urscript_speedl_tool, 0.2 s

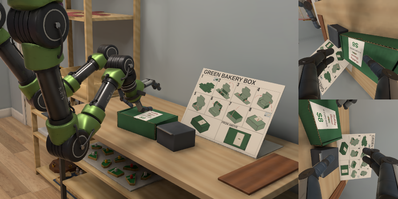R 19 417 1443, 61 41 67, 28 -91 30, 69, tips 0 -44 145, 12 43 147, -12 42 146. L -60 466 1586, 65 65 -38, -39 72 57, 70, tips 0 45 145, 12 -42 146, -12 -43 147. Base. Camera 614, 0 28 96, 100 -1 0

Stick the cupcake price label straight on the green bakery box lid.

speedl(in_tool([0.000, 0.000, 0.000, 0.00, 0.00, 0.00]), a=5) # right
rq_move(113) # right
set_thumb([0.000, 0.000, 0.000]) # right
set_index([0.000, 0.000, 0.000]) # right
set_middle([0.000, 0.000, 0.000]) # right
speedl(in_tool([0.031, -0.101, 0.166, -0.08, 0.25, -0.21]), a=5) # left
rq_move(113) # left
set_thumb([0.000, 0.000, 0.000]) # left
set_index([0.000, 0.000, 0.000]) # left
set_middle([0.000, 0.000, 0.000]) # left
set_base([0.000, 0.000, 0.00])
